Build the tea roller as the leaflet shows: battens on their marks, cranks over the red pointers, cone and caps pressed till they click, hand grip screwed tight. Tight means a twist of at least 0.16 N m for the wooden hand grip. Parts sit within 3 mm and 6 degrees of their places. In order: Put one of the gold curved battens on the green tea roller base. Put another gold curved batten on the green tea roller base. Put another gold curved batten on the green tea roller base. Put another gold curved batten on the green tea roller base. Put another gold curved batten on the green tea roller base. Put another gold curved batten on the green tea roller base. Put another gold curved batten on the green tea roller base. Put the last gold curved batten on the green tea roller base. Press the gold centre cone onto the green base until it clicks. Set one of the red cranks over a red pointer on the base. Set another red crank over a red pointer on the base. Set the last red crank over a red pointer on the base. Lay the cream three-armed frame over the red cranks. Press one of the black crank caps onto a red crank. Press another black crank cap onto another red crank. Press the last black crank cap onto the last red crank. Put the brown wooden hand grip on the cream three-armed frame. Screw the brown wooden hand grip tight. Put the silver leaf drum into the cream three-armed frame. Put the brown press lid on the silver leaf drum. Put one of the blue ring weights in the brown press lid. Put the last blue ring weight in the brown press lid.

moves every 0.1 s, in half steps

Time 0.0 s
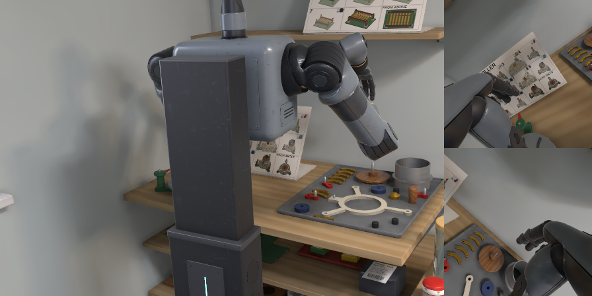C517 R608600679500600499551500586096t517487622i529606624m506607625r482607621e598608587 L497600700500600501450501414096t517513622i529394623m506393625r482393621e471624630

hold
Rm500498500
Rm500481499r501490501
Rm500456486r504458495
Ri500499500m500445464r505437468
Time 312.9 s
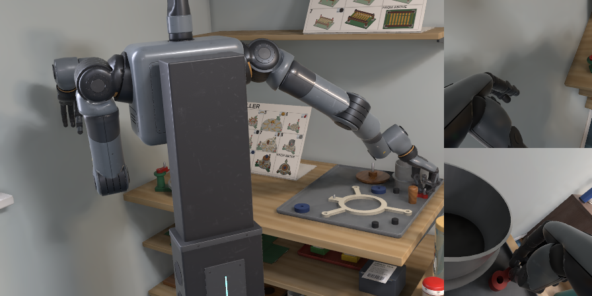C517 R662679667500600500599500489000t517541623i524555624m506558624r487540560e584592607 L378600656499600501534501406096t517513622i529394623m506393625r482393621e414623591

R500490500
R500484500
R497480499m500495498r500501499e510484488
R497474499
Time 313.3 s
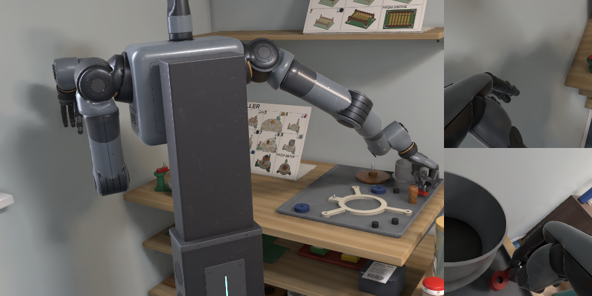C517 R662675667500600500599500489000t517541623i524555624m506558624r487541558e585590605 L378600656499600501534501406096t517513622i529394623m506393625r482393621e414623591

R500470500t501509497m500494498r500501499
R500474500t501510497i500497499r500501499
Rt501511496i500496499m500493497r500501499
Rr500501499
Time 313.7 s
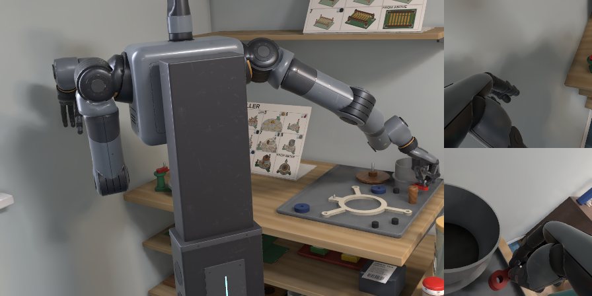C517 R662671667500600500599500489000t517541623i524555624m506558625r487542557e586587603 L378600656499600501534501406096t517513622i529394623m506393625r482393621e414623591

hold
Rr500501500
R498490501
R495474503
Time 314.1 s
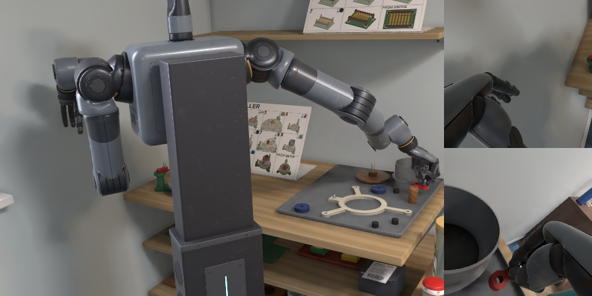C517 R662670667500600500599500489000t517541623i524555624m506558625r486543557e586587602 L378600656499600501534501406096t517513622i529394623m506393625r482393621e414623591

R484458508500498500500
R471446517500496500500
R455442530498494501500
R433446541498488501500e509472482
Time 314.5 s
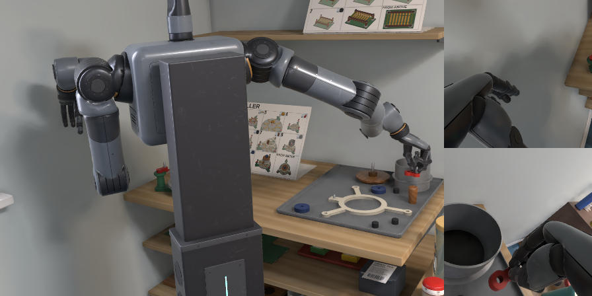C517 R654658672500600500600500493000t517542623i524555624m506558625r486543557e588582598 L378600656499600501534501406096t517513622i529394623m506393625r482393621e414623591

R421454547500484500500e507474483
R414462546501482502500
R409468547499480503500
R407474546498478501500
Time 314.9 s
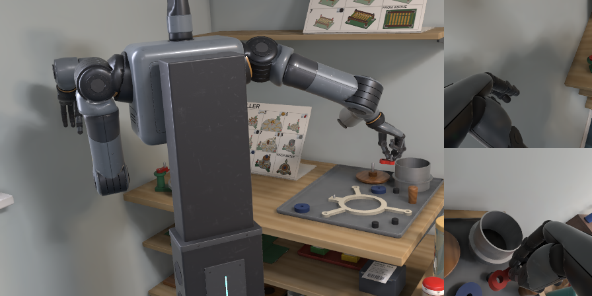C517 R636650683500600500600500507000t517542623i524555624m506558625r486543557e589578595 L378600656499600501534501406096t517513622i529394623m506393625r482393621e414623591

R405478542500478500500e504492503
R403482539501478502500t500510496m500492496e505492504
R402484537499478503500e502500508
R401486535499478503500e502500513
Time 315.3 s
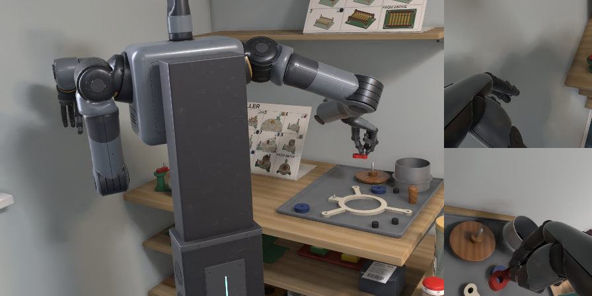C517 R614646691500600500597500524000t517541623i524555624m506558624r486543557e590577596 L378600656499600501534501406096t517513622i529394623m506393625r482393621e414623591

R399488531501476502500e503498514
R399490527500476500500e502502517
R398492525500476500500e502504521
R396492522499478503500e501504524
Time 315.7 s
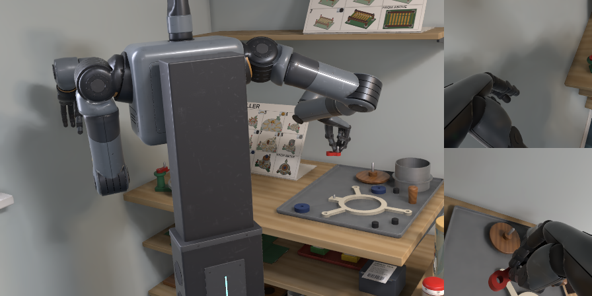C517 R592645697501600500591499541000t517541623i524555624m506558624r486543557e590577599 L378600656499600501534501406096t517513622i529394623m506393625r482393621e414623591

R397494519499478503500e502504526
R398496516501476502500e501504529
R396496513500476500500e499510532
R395496511498476501500e497512538
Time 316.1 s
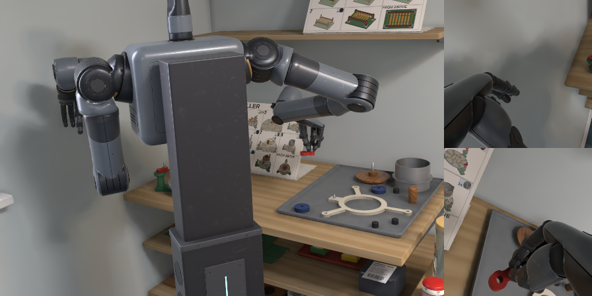C517 R569644701501600500583499556000t517541623i524555624m506558624r486543557e590579606 L378600656499600501534501406096t517513622i529394623m506393625r482393621e414623591

R396498508499474503500e496510540
R396500504501474502500e493512539
R395500502501476502500e490518541
R395502497499476503500e486524543
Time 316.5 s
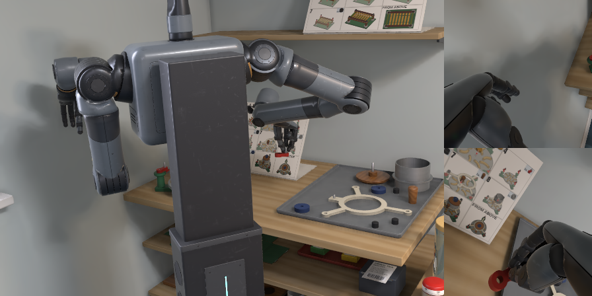C517 R546644702500600500571500571000t517541623i524555624m506558624r486543557e589582615 L378600656499600501534501406096t517513622i529394623m506393625r482393621e414623591

R396504495498474501500e482528543
R395504493500472500500e477530543
R396506490501474502500e474534541
R397508488499474503500e468538539
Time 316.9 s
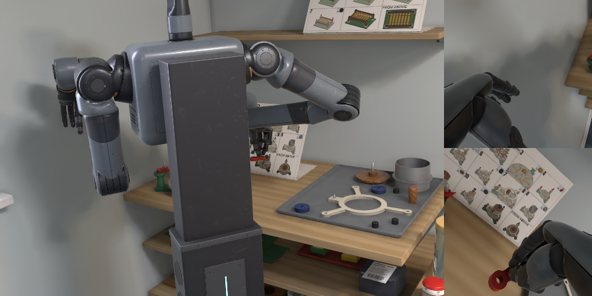C517 R523645700501600500555500584000t517541623i524555624m506558624r486543557e584589625 L378600656499600501534501406096t517513622i529394623m506393625r482393621e414623591

R398508485499472503500e465538536
R398510480501472502500e462538535
R399514478501472502500e458540533
R400518477499472503500e455538530
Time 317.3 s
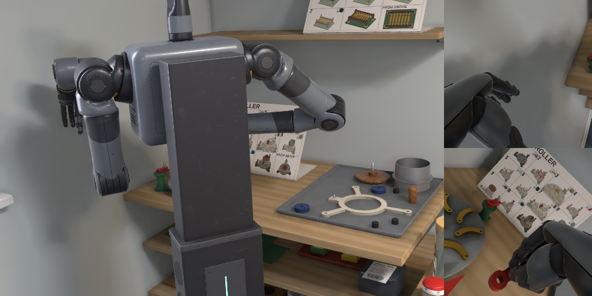C517 R500648696501600500536499593000t517541623i524555624m506558624r486543557e575598633 L378600656499600501534501406096t517513622i529394623m506393625r482393621e414624591

R409520477499474503500e455534525
R421522478501478502500e458530519
R441524481500484500500e466522513
R461526486498490501500e477516507
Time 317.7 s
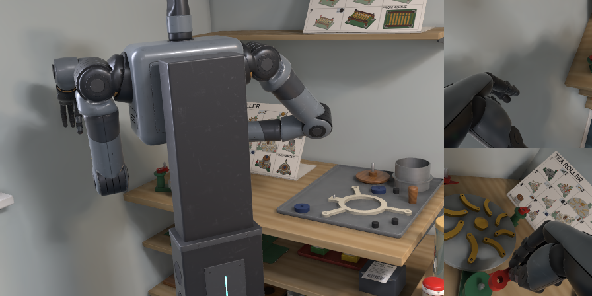C517 R484653692501600500522500598000t517541623i524555624m506558624r486543557e566605638 L378600656499600501534501406096t517513622i529394623m506393625r482393621e414623591

R480520492
R492508497
R497500499501500502500
hold
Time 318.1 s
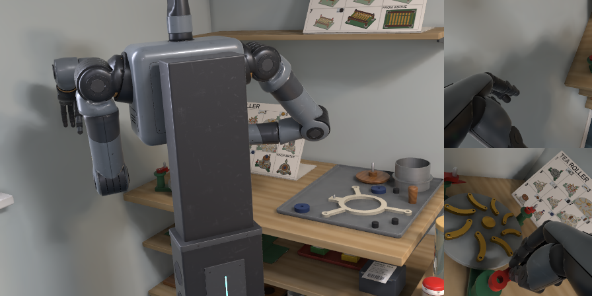C517 R482655691500600500521500598000t517541623i524555624m506558624r486543557e564606638 L378600656499600501534501406096t517513622i529394623m506393625r482393621e414624591

hold
R498502501500494500500t500509497m500491496
R496506502500488500500
R498510501
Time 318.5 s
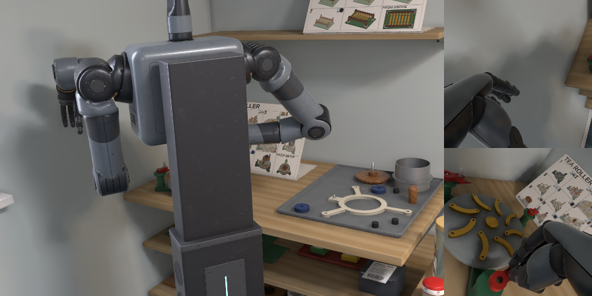C517 R482656692500600500516500599000t517541623i524555624m506557624r486543557e565605638 L378600656499600501534501406096t517513622i529394623m506393625r482393621e414624591

R501512502
R500512500
R500510500
R500510500
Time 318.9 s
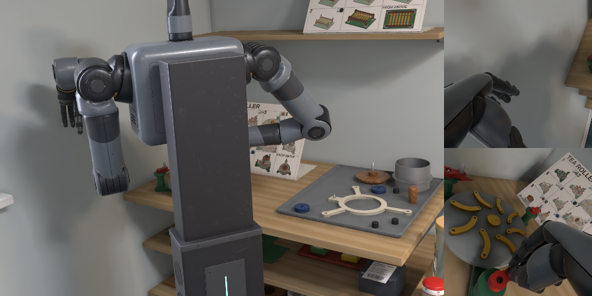C517 R482659692500600500515500599000t517541623i524555624m506557624r486543557e564606638 L378600656499600501534501406096t517513622i529394623m506393625r482393621e414624591

R499508498
R499508498
R500508500
hold
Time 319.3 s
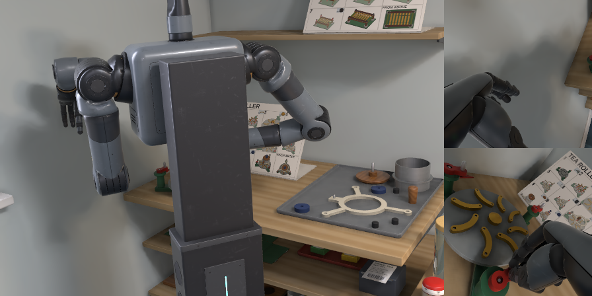C517 R482661692500600500516500599000t517541623i524555624m506557624r486543557e564606637 L378600656499600501534501406096t517513622i529394623m506393625r482393621e414624591

R500500500
hold
hold
Rt500505499i500499500m500496498
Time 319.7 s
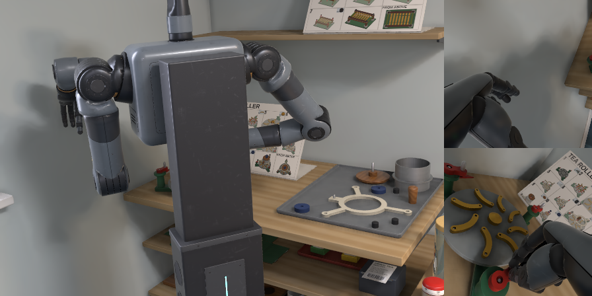C517 R482661692500600500516500599000t517541623i524555624m506557624r486543557e564606637 L378600656499600501534501406096t517513622i529394623m506393625r482393621e414624591

Rt500499500i500499500m500499500
Ri500501500m500501500
Rt500499500i500502500m500502500
Rt500498500i500503500m500503500
